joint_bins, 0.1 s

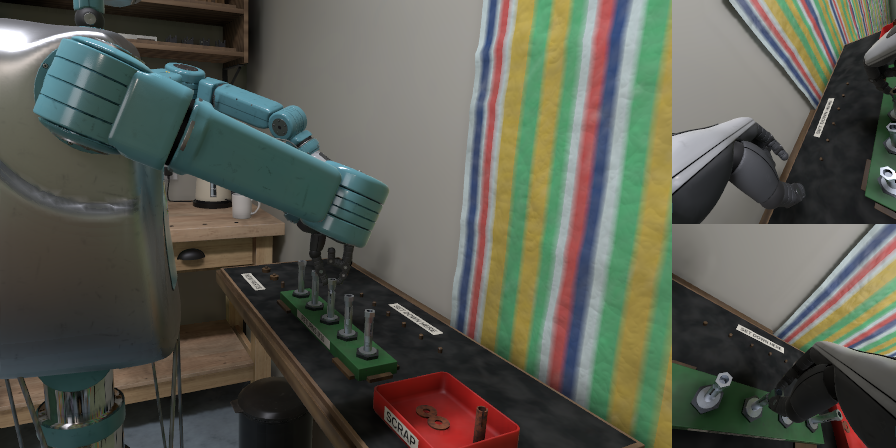R joints 71 6 -89 101 33 -109 111, 433 9 120, 1 0 -100, 92 -40 0, 3, tips 15 35 124, 15 61 125, 7 45 63. L joints 111 53 -118 106 79 -39 28, 522 219 204, 0 0 -100, -86 51 0, 25, tips 15 -19 124, 15 -74 126, 6 -44 74. Torso joints 380. Base. Camera 37 -815 422, 43 88 -21, 90 -43 4

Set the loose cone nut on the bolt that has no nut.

128 128 128 128 128 128 128 0 127 125 129 128 131 129 128 128 128 128 128 128 128 128 128 128 64 128 128 128 128 128 128 128 128 128 128 128 128 128
